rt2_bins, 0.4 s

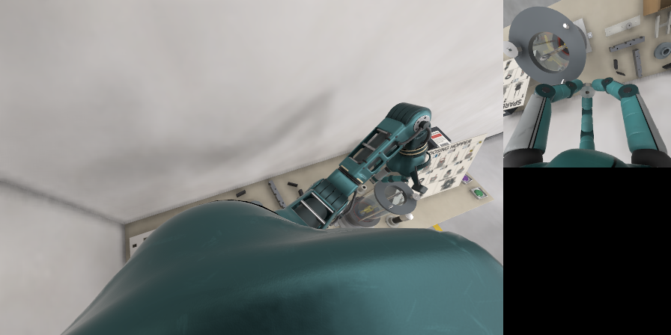R 200 -506 1133, 0 0 -100, 76 65 0, 19, tips 0 -17 152, 15 9 152, -16 9 152. Base. Head -20 62. Camera 91 -22 1700, 44 -16 -88, -34 -94 0

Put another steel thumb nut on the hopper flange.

0 119 93 126 129 126 150 248 128 128 128 128 128 128 128 128 128 128 128 128 128 128
